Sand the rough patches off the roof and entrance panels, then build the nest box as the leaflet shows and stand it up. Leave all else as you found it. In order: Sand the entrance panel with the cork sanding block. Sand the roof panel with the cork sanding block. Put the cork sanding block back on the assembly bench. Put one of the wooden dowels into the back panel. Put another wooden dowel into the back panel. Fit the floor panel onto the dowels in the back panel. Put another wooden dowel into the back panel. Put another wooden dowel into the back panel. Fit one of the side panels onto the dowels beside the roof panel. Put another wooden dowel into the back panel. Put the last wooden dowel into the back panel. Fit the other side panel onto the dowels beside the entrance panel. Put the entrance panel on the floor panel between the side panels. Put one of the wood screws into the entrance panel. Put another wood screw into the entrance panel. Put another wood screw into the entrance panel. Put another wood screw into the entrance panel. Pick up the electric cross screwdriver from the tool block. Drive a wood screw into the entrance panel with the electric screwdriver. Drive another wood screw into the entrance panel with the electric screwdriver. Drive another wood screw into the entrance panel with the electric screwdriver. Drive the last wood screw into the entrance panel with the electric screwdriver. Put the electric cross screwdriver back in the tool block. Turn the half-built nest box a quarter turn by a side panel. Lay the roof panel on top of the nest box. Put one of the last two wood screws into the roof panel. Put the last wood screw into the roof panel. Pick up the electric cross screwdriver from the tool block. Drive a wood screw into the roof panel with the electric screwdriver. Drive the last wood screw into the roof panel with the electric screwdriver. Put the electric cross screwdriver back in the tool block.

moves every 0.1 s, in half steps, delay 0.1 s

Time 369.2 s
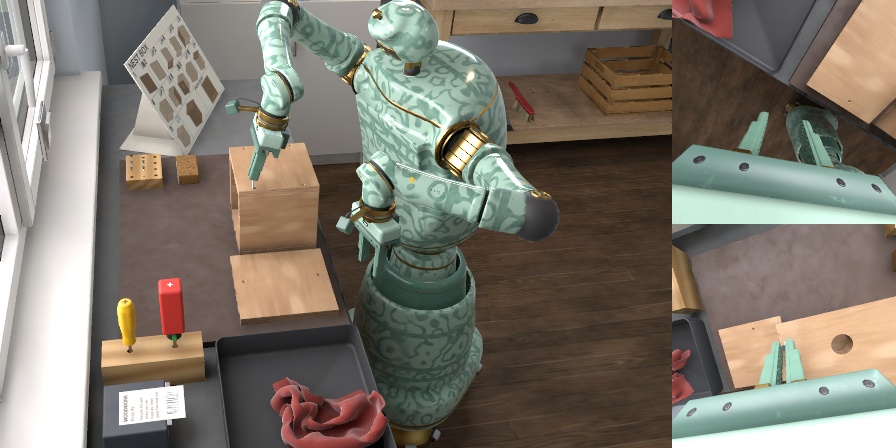C536 R474742621473596492479503598006e483676697 L539755566500600500450500587044e609708552

hold
hold
R500490500
R502476501
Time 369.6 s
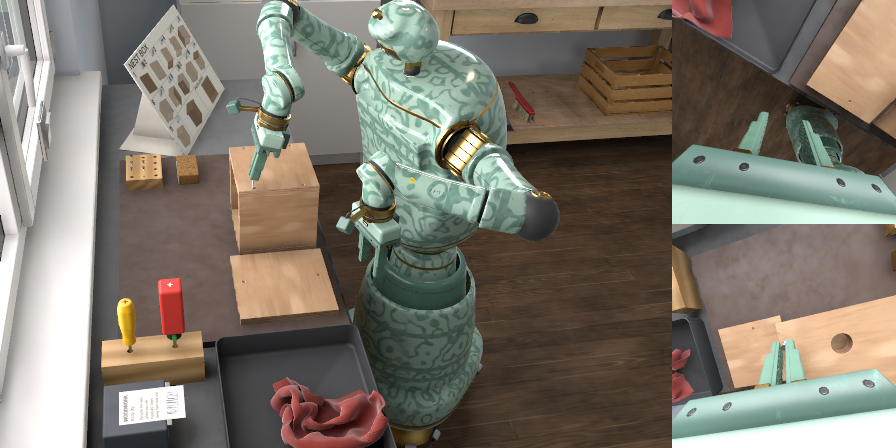C536 R474742621472596492479503598006e483676697 L539755566500600500450500587044e609708552

R502476501
hold
hold
hold
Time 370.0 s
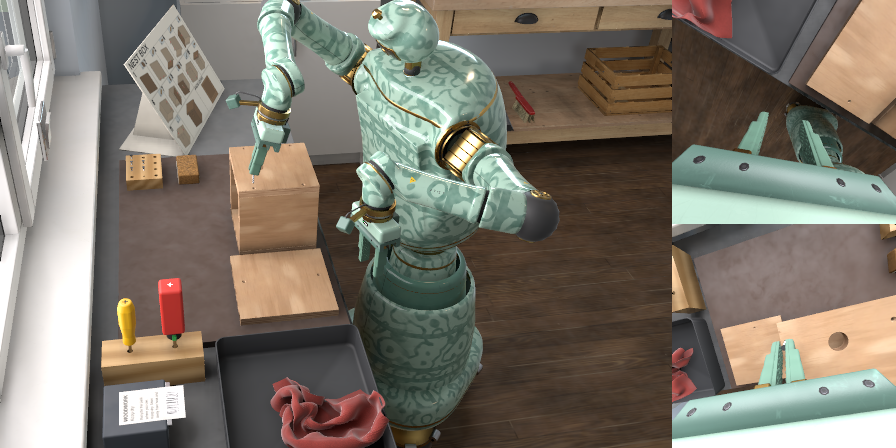C536 R475739621473596492479502598006e484675697 L539755566500600500450500587044e609708552

hold
hold
R502508501
R503518499502498501500
R503516499
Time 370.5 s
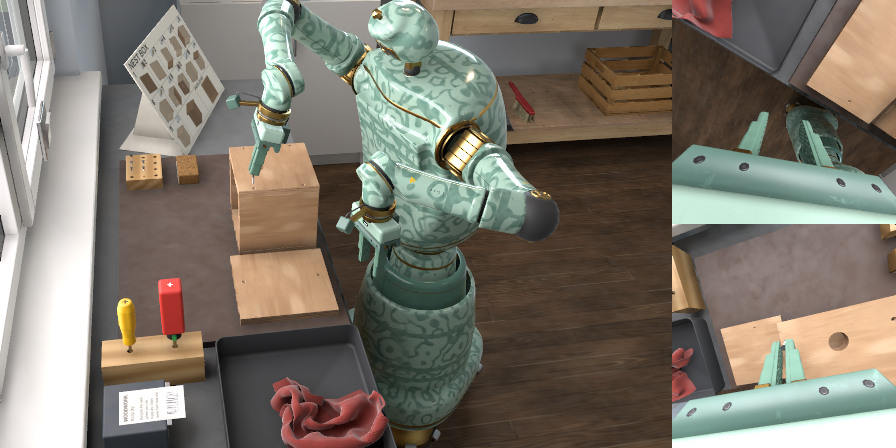C536 R475740621473596492479502598006e483676697 L539755566500600500450500587044e609708552

R500508500
R497502501
R496504502
R499506502
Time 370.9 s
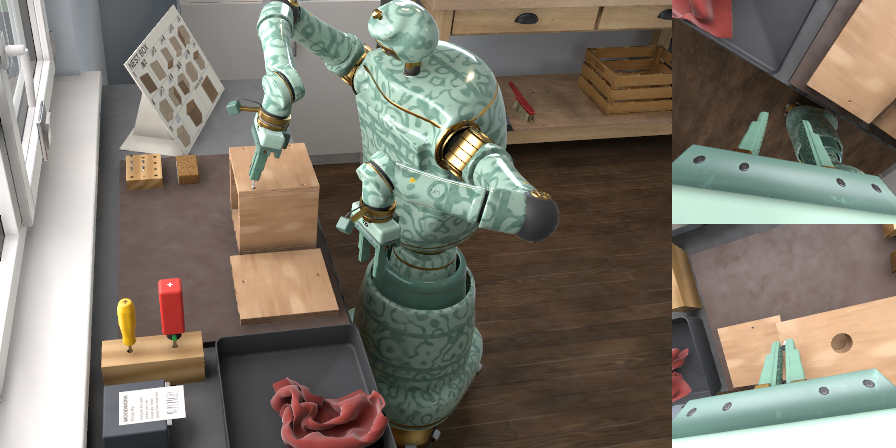C536 R474742621473596492478501598006e483677696 L539755566500600500450500587044e609708552

R502510501
hold
hold
hold
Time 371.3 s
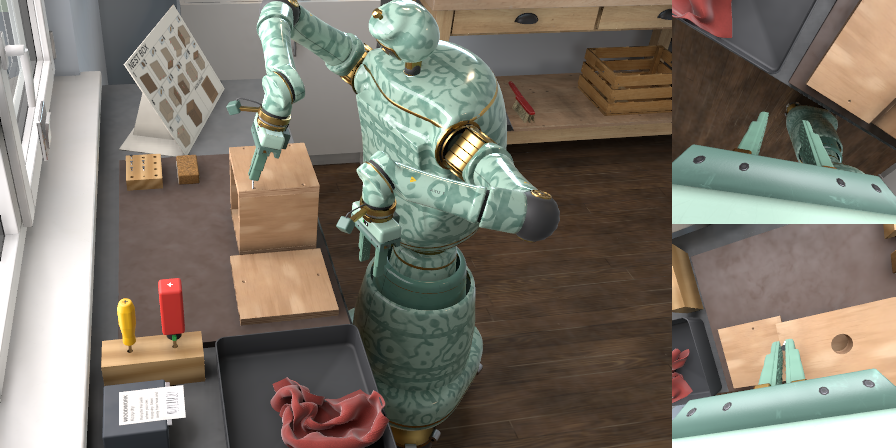C536 R474742621472596492478502598006e483677697 L539755566500600500450500587044e609708552

R502494501
R502480501501500498500
R500478500
hold
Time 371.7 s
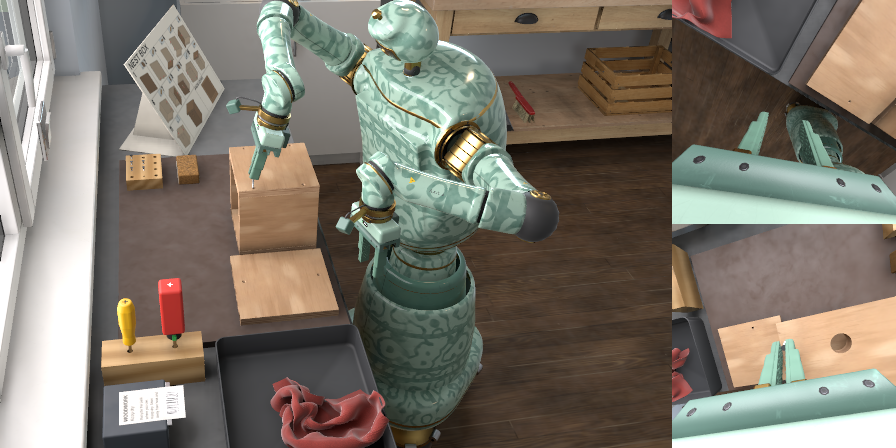C536 R474740621473596492478502598006e483676697 L538755565500600500450500587044e609708552

hold
hold
R502508501501500498500
R502514501502502497500
